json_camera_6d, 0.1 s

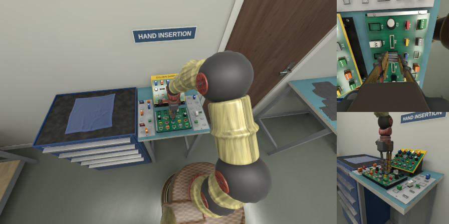R 28 21 905, -1 54 84, 14 83 -54, 29. Camera 821, 0 -55 -84
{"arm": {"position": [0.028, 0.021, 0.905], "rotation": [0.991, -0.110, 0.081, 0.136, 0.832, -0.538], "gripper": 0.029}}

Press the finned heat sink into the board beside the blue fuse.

{"arm": {"position": [0.028, 0.026, 0.910], "rotation": [0.991, -0.110, 0.080, 0.136, 0.831, -0.539], "gripper": 0.019}}
